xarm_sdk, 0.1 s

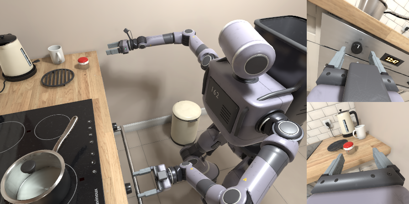R 530 -665 998, 96 -21 -17, -22 -97 -6, 87. L 555 152 808, 100 -1 -1, -1 -97 25, 74. Camera 615 562 1593, -22 -73 -65, -96 29 0
right.set_servo_cartesian([530.4, -664.8, 997.7, -161.9, -79.7, -30.7])
right.set_gripper_position(787)
left.set_servo_cartesian([554.9, 151.9, 807.6, 91.4, -75.7, 88.0])
left.set_gripper_position(669)

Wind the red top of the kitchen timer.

right.set_servo_cartesian([534.1, -669.9, 992.8, -157.5, -78.9, -36.1])
left.set_servo_cartesian([555.0, 152.0, 808.2, 91.3, -75.7, 88.1])
